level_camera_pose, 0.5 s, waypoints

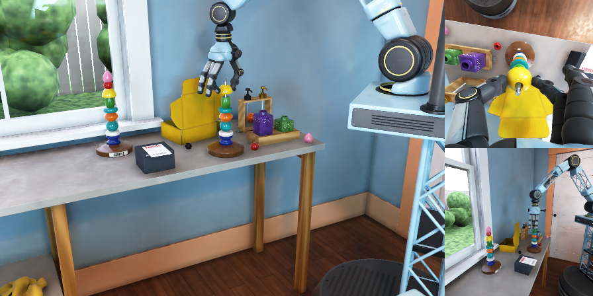R 9 395 1749, 3 100 0, -84 2 -54, 46, tips 0 -35 175, 30 95 177, 0 34 177, -30 95 176. Camera 666, 0 35 94, 100 1 0
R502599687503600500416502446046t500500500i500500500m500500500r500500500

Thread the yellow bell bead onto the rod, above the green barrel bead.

R502603687503600500415502447031t500516496m500475493
